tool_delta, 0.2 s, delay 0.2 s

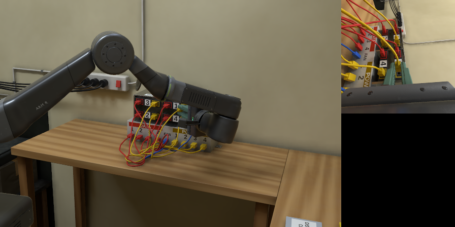R 45 340 1252, -49 0 87, 0 -100 0, 12. Camera 494, 1 27 96, 100 -2 0

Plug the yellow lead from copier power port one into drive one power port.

R492501506500501500488
